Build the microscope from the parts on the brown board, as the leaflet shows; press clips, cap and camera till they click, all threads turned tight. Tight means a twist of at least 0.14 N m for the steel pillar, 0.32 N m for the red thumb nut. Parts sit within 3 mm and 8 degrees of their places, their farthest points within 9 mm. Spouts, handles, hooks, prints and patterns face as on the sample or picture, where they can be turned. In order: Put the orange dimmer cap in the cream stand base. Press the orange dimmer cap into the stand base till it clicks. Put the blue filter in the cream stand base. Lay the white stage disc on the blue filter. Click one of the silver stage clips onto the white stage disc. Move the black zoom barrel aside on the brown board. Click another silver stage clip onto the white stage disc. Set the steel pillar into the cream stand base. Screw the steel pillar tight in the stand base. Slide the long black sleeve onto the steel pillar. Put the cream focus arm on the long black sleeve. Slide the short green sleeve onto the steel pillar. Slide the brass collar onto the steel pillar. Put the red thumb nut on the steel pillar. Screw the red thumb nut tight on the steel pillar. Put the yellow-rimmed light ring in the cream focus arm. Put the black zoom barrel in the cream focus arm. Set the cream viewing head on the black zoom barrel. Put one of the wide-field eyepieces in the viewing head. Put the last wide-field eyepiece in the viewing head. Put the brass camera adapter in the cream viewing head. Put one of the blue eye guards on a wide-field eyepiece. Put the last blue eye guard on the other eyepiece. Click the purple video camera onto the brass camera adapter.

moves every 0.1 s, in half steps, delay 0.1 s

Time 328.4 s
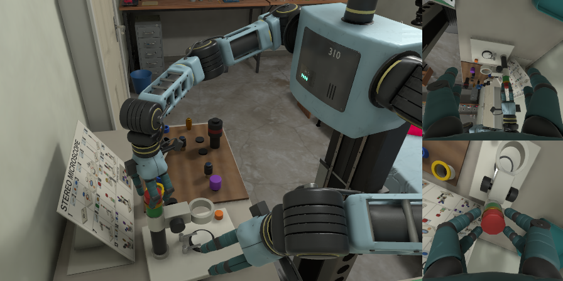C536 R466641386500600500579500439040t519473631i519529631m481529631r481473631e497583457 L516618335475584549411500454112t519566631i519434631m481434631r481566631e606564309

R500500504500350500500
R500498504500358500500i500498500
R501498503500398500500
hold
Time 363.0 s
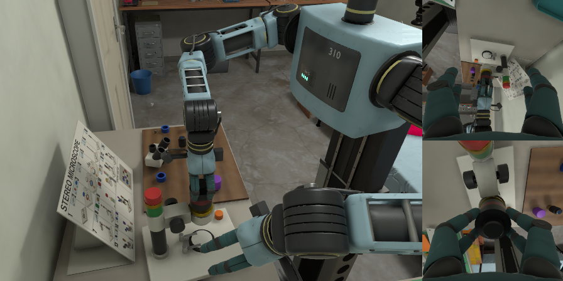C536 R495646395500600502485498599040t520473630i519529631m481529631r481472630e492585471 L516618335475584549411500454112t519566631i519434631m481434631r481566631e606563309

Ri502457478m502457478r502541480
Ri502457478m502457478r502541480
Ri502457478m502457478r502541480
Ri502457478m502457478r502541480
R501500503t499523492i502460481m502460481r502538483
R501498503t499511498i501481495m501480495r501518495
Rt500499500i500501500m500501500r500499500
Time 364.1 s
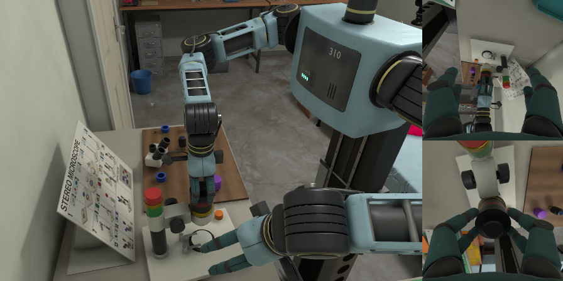C536 R495646395500600502485498599050t520468630i519534631m481533631r481467631e492585471 L516618335475584549411500454112t519566631i519434631m481434631r481566631e606563309

R501444503t499495501i500504500m500504500
R501440503r500498500
R501454503
R500472504
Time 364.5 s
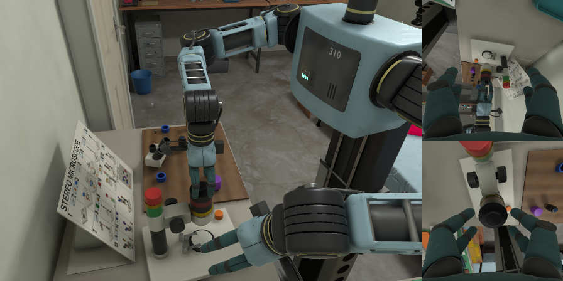C536 R495637395499600501485498599059t519463631i519537631m481537631r481463631e491581471 L516618335475584549411500454112t519566631i519434631m481434631r481566631e606563309

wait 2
R501500503
hold
R500492504t500492500i500508500m500508500r500492500
R498470510499502497500t500480500i500520500m500520500r500480500
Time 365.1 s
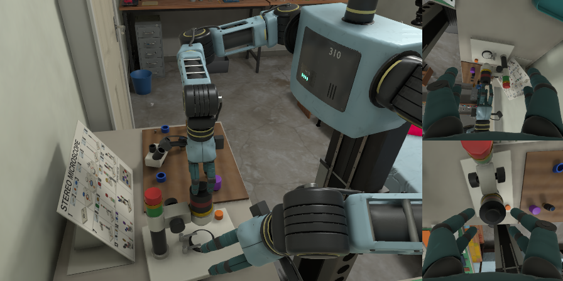C536 R495636395500600502485498599059t519463631i519538631m481537631r481463631e491580471 L516618335475584549411500454112t519566631i519434631m481434631r481566631e606563309

R491450524499504497500t500474500i500526500m500526500r500473500
R475446557498508495500
R458458589498510495500m500512499
R446486616498512493500
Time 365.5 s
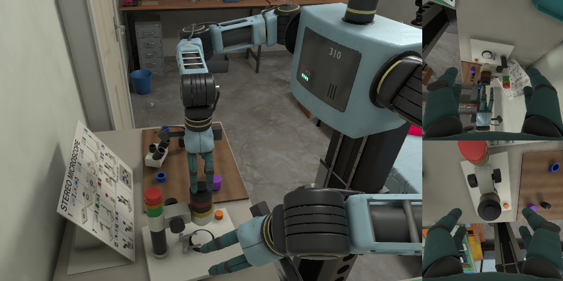C536 R492629400501600501488500599110t519437631i519562631m481562631r481437631e489577479 L516618335475584549411500454112t519566631i519434631m481434631r481566631e606563309

R440512627499512491500
R442536628501512492500
R442548626501512492500
R444554622500512494500
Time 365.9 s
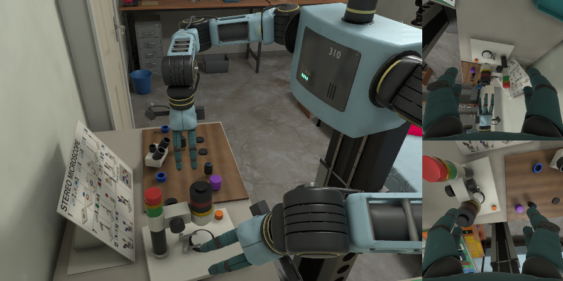C536 R482631421506600499494501600112t519435631i519565631m481565631r481435631e490579499 L516618335475584549411500454112t519566631i519434631m481434631r481566631e606563309

R442556621500512494500
R442556621500512494500
R442556621501512492500
R444556622501512492500
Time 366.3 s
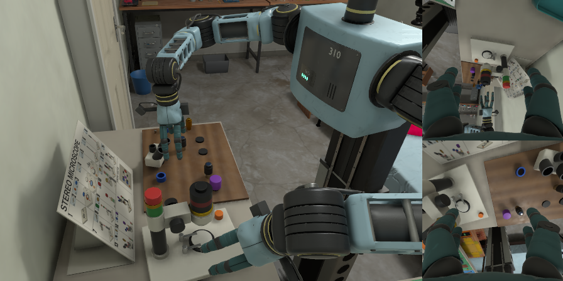C536 R472640441510599498502502600112t519435631i519565631m481565631r481435631e495581515 L516618335475584549411500454112t519566631i519434631m481434631r481566631e606564309

R444558622500512494500
R442556621500512494500
R444558620500512494500
R444560620500512494500e516500525
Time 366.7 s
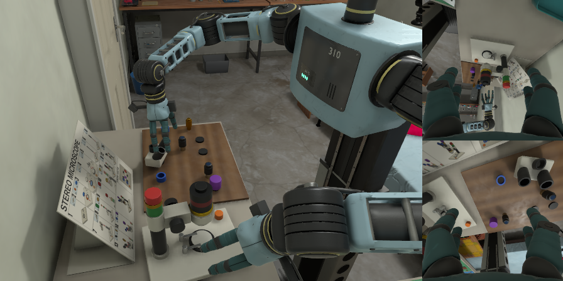C536 R462650461515599497509502600112t519435631i519565631m481565631r481435631e500582524 L516618335475584549411500454112t519566631i519434631m481434631r481566631e606563309

R446562616500510494500e508506512
R449566609502510494500
R456564595502510494500
R466558573
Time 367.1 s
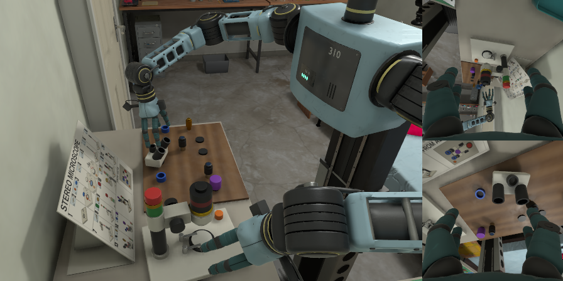C536 R453661480520598496515501599112t519435631i519565631m481565631r481435631e502584525 L516618335475584548411500454112t519566631i519434631m481434631r481566631e606563309

R477548549501506498500
R487538529
R494530515
hold
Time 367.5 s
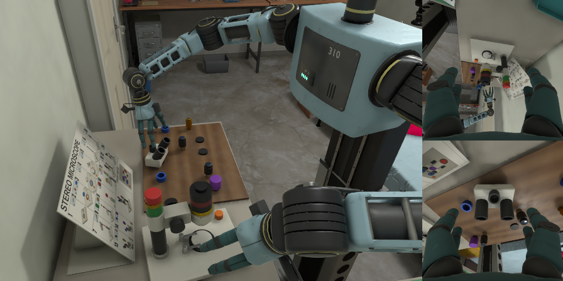C536 R449669489521598495518501598112t519435631i519565631m481565631r481435631e501587523 L516618335475584548411500454112t519566631i519434631m481434631r481566631e606563309

R501508503
hold
hold
hold
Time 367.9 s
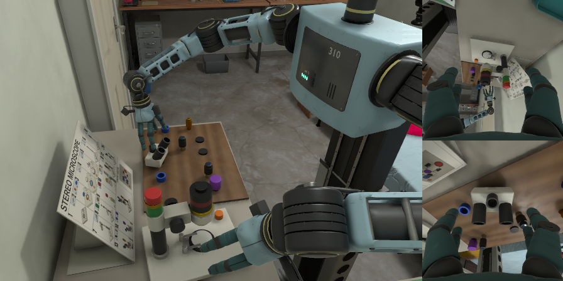C536 R449671489521598496518500598112t519435631i519565631m481565631r481435631e501588522 L516618335475584548411500454112t519566631i519434631m481434631r481566631e606563309

hold
R502498501
R503498499
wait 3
R503518499
R503540499
R503562499
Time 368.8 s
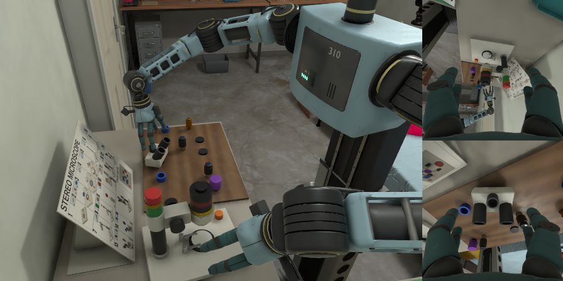C536 R449673489521598496518500598112t519435631i519565631m481565631r481435631e501589521 L516618335475584548411500454112t519566631i519434631m481434631r481566631e606563309

R501572498501500503500
R503574499
R502568501
R504556501
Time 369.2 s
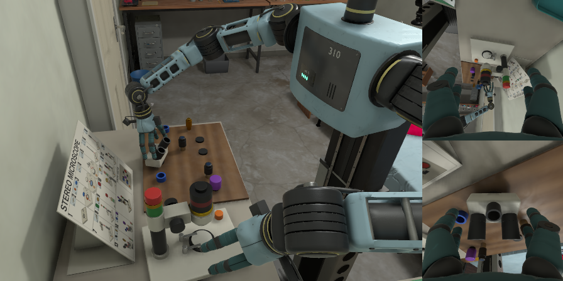C536 R449685488521598496518500598112t519435631i519565631m481565631r481435631e500595515 L516618335475584548411500454112t519566631i519434631m481434631r481566631e606563309

R504542501
R502524501
R502510501
hold
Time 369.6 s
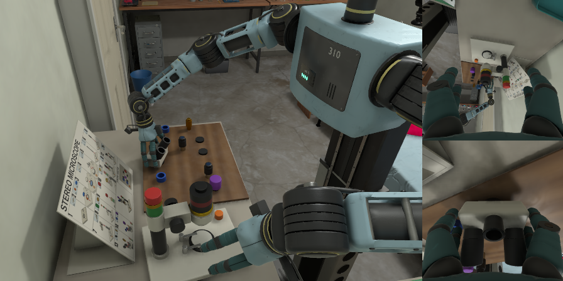C536 R449692488520598496519500598112t519435631i519565631m481565631r481435631e500598512 L516618335475584548411500454112t519566631i519434631m481434631r481566631e606563309

hold
hold
R502500501t500505500i500494500m500495500r500506500
hold
R502500501t500503500i500497500m500495500
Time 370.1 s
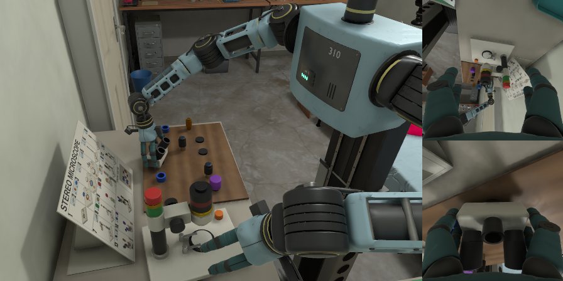C536 R449692488520598496518500598107t519439631i519562631m481562631r481439631e500598512 L516618335475584548411500454112t519566631i519434631m481434631r481566631e606563309

R502500501t500498500i500501500m500501500r500505500
Rm500501500r500506500
Rt500507502i500489503m500491502r500508502
Rt500521503i500468504m500469503r500528503
Rt500534502i500450499m500450499r500547498
Rt500535501i500445496m500446496r500554494
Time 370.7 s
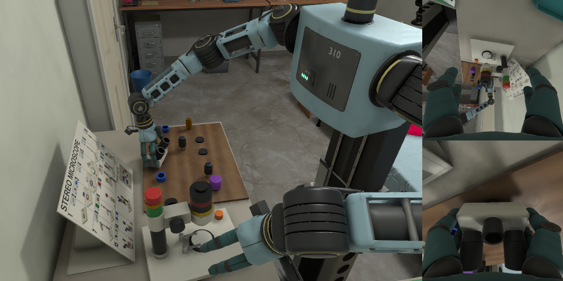C536 R449692488520598496518500598101t519442632i519559631m481558632r481444631e500598511 L516618335475584548411500454112t519566631i519434631m481434631r481566631e606563309

Rm500447495
Rr500554493
Rr500552494
R504494500
R504482500
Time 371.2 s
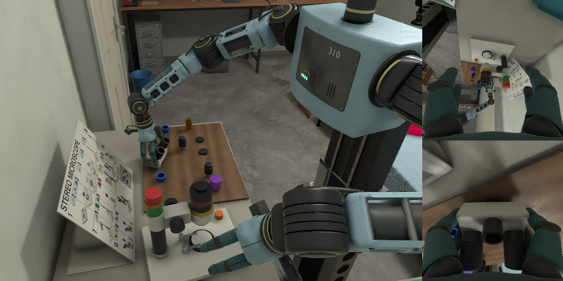C536 R449692488520598496518500598099t519443632i519558632m481557632r481444631e500598512 L516618335475584548411500454112t519566631i519434631m481434631r481566631e606563309

R505458498
R507428492500498500500
R511402481500494500500
R520380465500490500500
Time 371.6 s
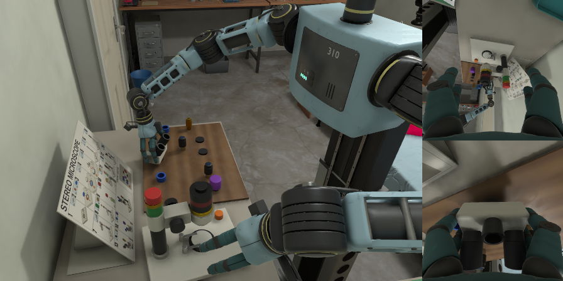C536 R449683487520598497517500599099t519443632i519558632m481557632r481444631e500593518 L515618335475584548411500454112t519566631i519434631m481434631r481566631e606564309

R528376448500486500500
R536380432500484500500
R541392419500484500500
R546404406498484499500
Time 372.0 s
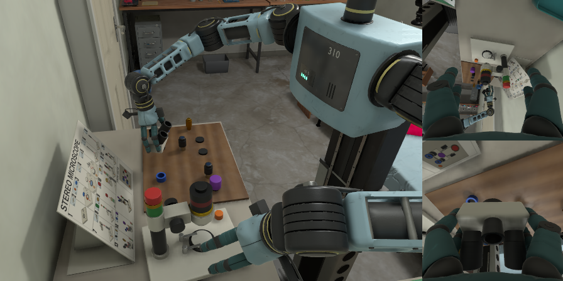C536 R454664477519598499509500600099t519443632i519558632m481557632r481444631e501585523 L516618335475584548411500454112t519566631i519434631m481434631r481566631e606563309

R551416397498484499500
R555426392499484497500
R558434389501484498500e472486455
R560440386500484500500
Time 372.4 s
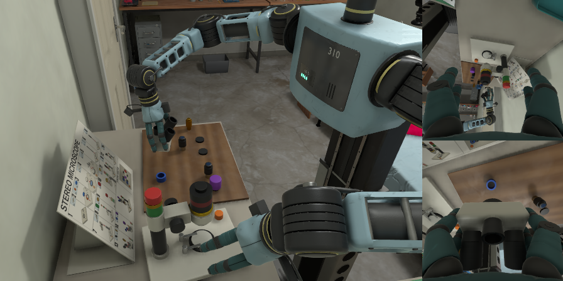C536 R463652460520598500500500600099t519443632i519558632m481557632r481444631e498583520 L515618335475584548411500454112t519566631i519434631m481434631r481566631e606563309

R560442384498484499500
R560444384498484499500
R560442386498484499500
R559444388498484499500
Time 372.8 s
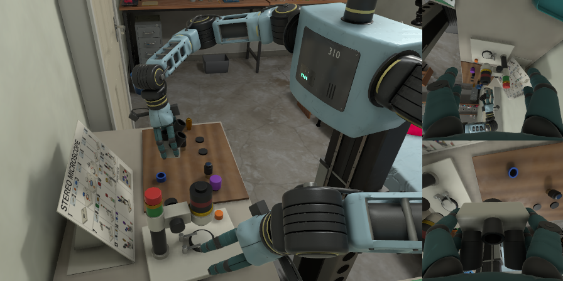C536 R473643440520598502490500600099t519443632i519558632m481557632r481444631e493582509 L516618335475584548411500454112t519566631i519434631m481434631r481566631e606563309

R559444388498484499500
R559446388501484498500
R560446386500484500500
R560448386500484500500
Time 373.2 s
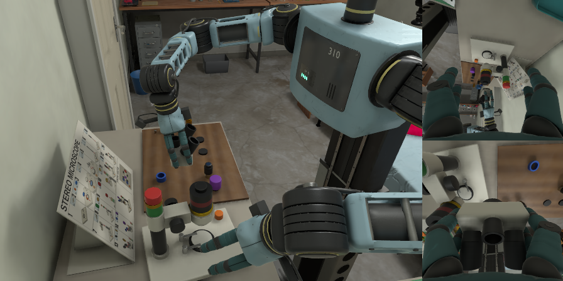C536 R482635421520598505481499598099t519443632i519558632m481557632r481444631e490580493 L516618335475584548411500454112t519566631i519434631m481434631r481566631e606563309

R558454389498484499500
R556460395498484499500
R549472409498488499500
R539484429498490499500
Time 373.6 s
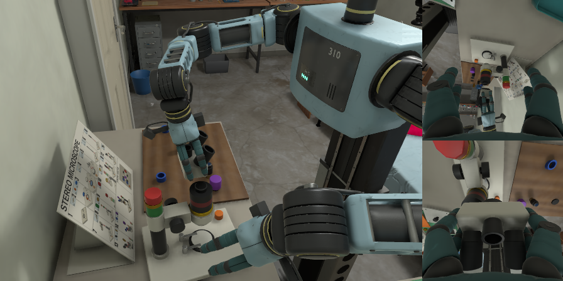C536 R491628402519598506472499596099t519443632i519558632m481557632r481444631e490578475 L516618335475584548411500454112t519566631i519434631m481434631r481566631e606563309

R528498453
R519510473
R509512486
hold
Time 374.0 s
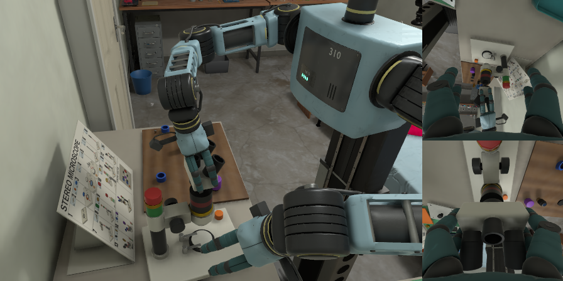C536 R495630395520598507470500595099t519443632i519558632m481557632r481444631e492578469 L516618335475584549411500454112t519566631i519434631m481434631r481566631e606563309

R502500501
hold
hold
hold
hold
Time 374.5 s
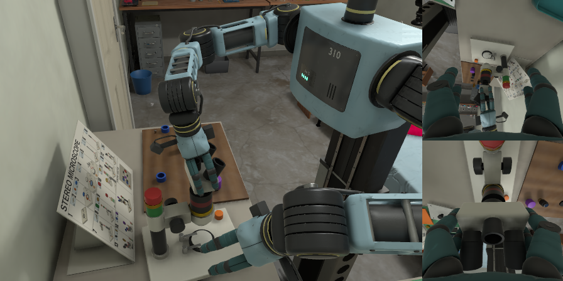C536 R495630395520598506470500595099t519443632i519558632m481557632r481444631e492579468 L516618335475584549411500454112t519566631i519434631m481434631r481566631e606563309

hold
R502494507
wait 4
R503498503501498498500
R502502505501498496500
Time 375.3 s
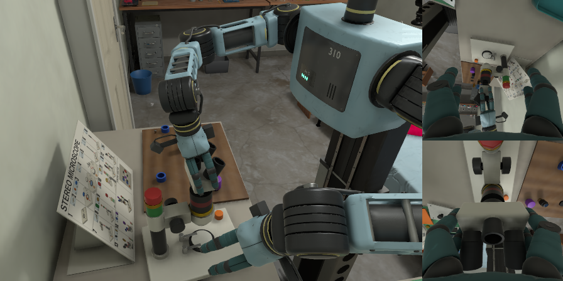C536 R495630395520598506470500595099t519443632i519558632m481557632r481444631e492579469 L516618335475584549411500454112t519566631i519434631m481434631r481566631e606563309

R502506505
R502508505
R503508503
R503508503
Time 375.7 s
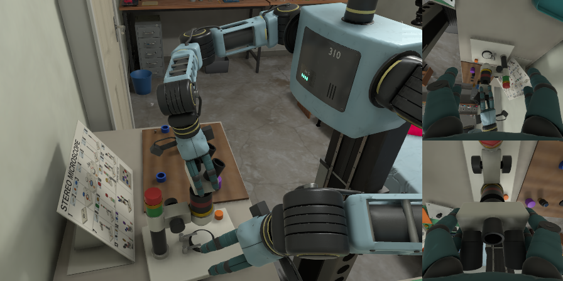C536 R495632396521597507469500595099t519443632i519558632m481557632r481444631e492580468 L516618335475584549411500454112t519566631i519434631m481434631r481566631e606563309

R501508503
R501508503
R501508503
R503508503
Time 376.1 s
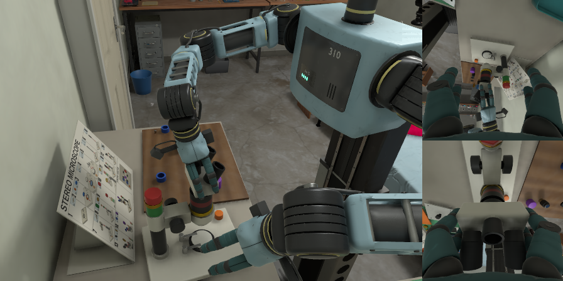C536 R495634395521597507469500595099t519443632i519558632m481557632r481444631e492581468 L516618335475584549411500454112t519566631i519434631m481434631r481566631e606563309

hold
R503500503
hold
hold
R500500504t500517502i500473502m500473502r500527501
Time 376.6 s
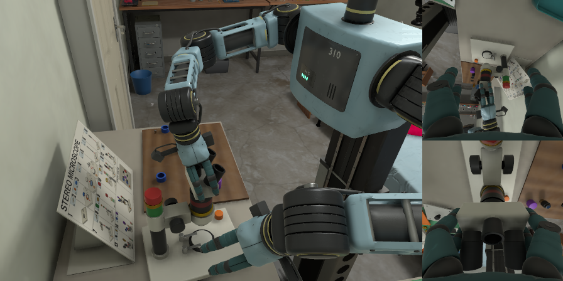C536 R495636395521597507469500595099t519443632i519558632m481557632r481444631e492581468 L516618335475584549411500454112t519566631i519434631m481434631r481566631e606563309

R500498504500500500500t500499500i500499500m500499500r500499500
Rt500498500i500502500m500502500r500498500
R501492503t500496500i500504500m500504500r500496500
R501478503i500503501m500503501r500497501
R501462503m500502501
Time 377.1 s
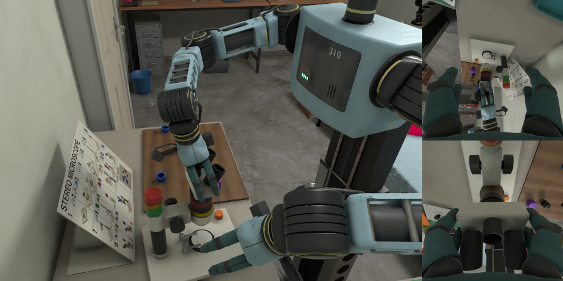C536 R495635396521597507469500595109t519438631i519563631m481561631r481440631e492581468 L516618335475584549411500454112t519566631i519434631m481434631r481566631e606563309

R503446503
R503434503t500499500m500501500r500498500
R503426503
R500426504t500499500m500501499r500498499
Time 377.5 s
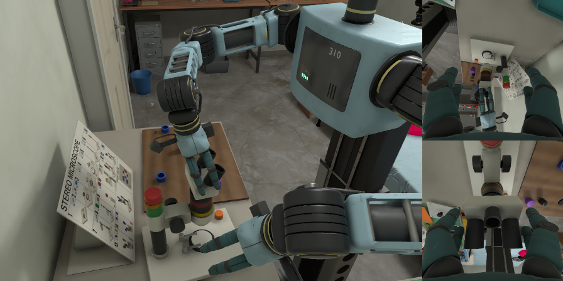C536 R495626396521597507469500595110t519437631i519563632m481562632r481438632e492576468 L516618335475584549411500454112t519566631i519434631m481434631r481566631e606563309

R501434503i500500499
R501448503
R503468503m500501500
Ri500501500
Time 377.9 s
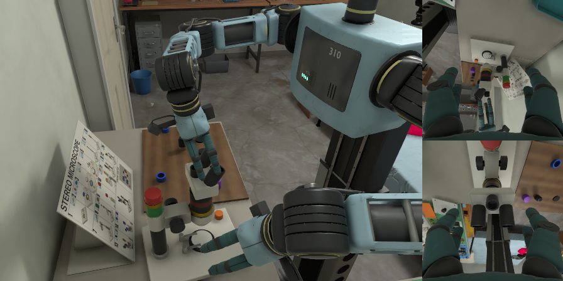C536 R495616396521597507469500595111t519437631i519563631m481563631r481437631e491572468 L516618335475584549411500454112t519566631i519434631m481434631r481566631e606563309

hold
R500498504
hold
hold
R499476508500506500500t500512500i500488500m500488500r500512500e497474503
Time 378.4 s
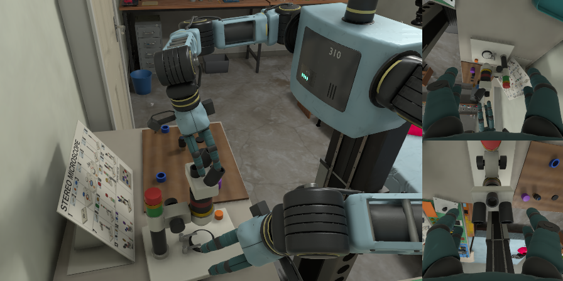C536 R495615396521597507469500595112t519437631i519564631m481564631r481436631e491572468 L516618335475584549411500454112t519566631i519434631m481434631r481566631e606563309

R495454519499514502500e494458515
R479450550500526504500t500511500i500489500m500489500r500512500e487456551
R463466582500536504500t500511500i500490500m500490500r500511500
R452500606500542504500t500511500i500489500m500489500r500512500
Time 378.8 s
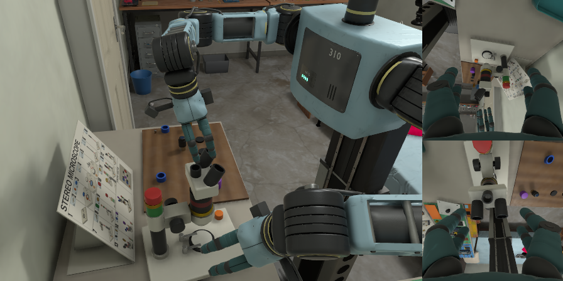C536 R492608402520598505481499598085t519451631i519551631m481551632r481450631e489566475 L516618334475584549411500454112t519566631i519434631m481434631r481566631e606564309

R447530615499546504500t500511500i500489500m500489500r500512500
R447552615500546504500t500511500i500489500m500490500r500511500
R450564611500546504500t500511500i500489500m500489500r500512500
R455570609501544503500t500510500i500489500m500489500r500511500
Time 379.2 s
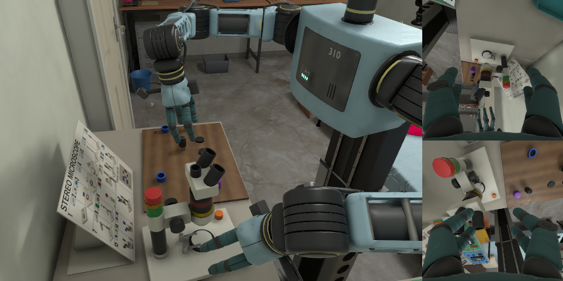C536 R483615420518598499508500600058t519465632i519539632m481539632r481463631e489569496 L516618335475584549411500454112t519566631i519434631m481434631r481566631e606564309

R459572611499544502500t500505500i500490500m500490500r500505500
R462574612499546502500t500503500i500495500m500495500r500505500
R466574613499546502500t500504499i500496499m500496499r500505499
R471574613499546502500t500511498i500487497m500486497r500515497
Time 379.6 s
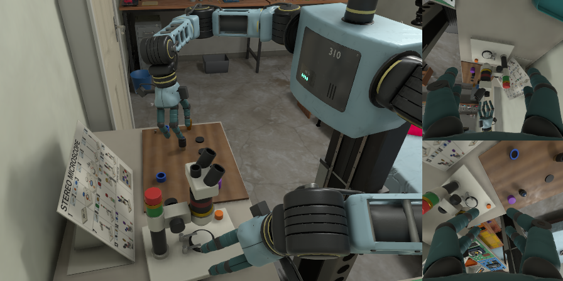C536 R476628438516598493534501594043t519471631i519530631m481530632r481471631e494574514 L516618335475584549411500454112t519566631i519434631m481434631r481566631e606564309

R477574613499544502500t500500499i500498500m500498500r500501500
R483574615498544499500t500497500m500501500
R486574617498544499500
R493574617498546499500i500503500
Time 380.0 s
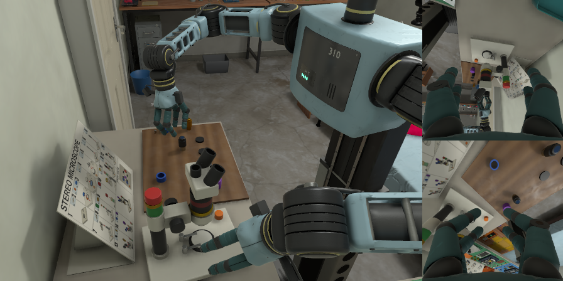C536 R472640457514598488557502582039t519472631i519527631m481527631r481473631e503577530 L516618335475584549411500454112t519566631i519434631m481434631r481566631e606564309

R497574616498546499500
R503574617496546499500
R505574617497546497500
R508574616497544497500
